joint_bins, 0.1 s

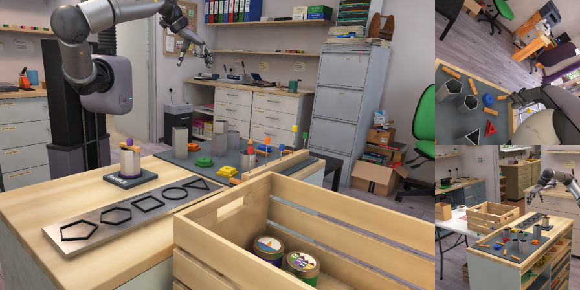R joints 138 50 82 112 -70 -72 32, 421 -47 308, 0 0 -100, 84 55 0, 81, tips 13 -11 103, 20 89 104, 5 90 105, -9 34 55. Torso joints 736. Base. Camera 810 -1016 340, -28 92 -28, 95 30 5

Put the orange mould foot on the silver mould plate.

128 127 128 127 129 127 128 255 128 131 128 128 124 128 128 125 128 128 128 128 128 128 128 128
